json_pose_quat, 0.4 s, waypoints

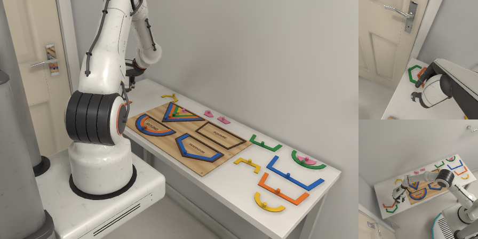R 452 501 63, -22 2 -97, 11 99 -1, 6, tips 22 47 177, 22 86 178, 9 63 104, -14 58 93, -31 56 84. Base. Camera -235 -553 690, 62 60 -51, 71 -70 3
{"arm": {"position": [0.452, 0.501, 0.063], "rotation": [0.113, -0.053, -0.992, -0.002], "gripper": 0.006, "thumb": [0.022, 0.047, 0.177], "index": [0.022, 0.086, 0.178], "middle": [0.009, 0.063, 0.104], "ring": [-0.014, 0.058, 0.093], "little": [-0.031, 0.056, 0.084]}, "base": [0.000, 0.000, 0.000]}

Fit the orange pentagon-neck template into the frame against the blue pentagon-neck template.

{"arm": {"position": [0.458, 0.590, 0.057], "rotation": [0.073, -0.030, -0.997, -0.004], "middle": [0.009, 0.062, 0.105], "ring": [-0.014, 0.057, 0.094], "little": [-0.030, 0.055, 0.084]}}
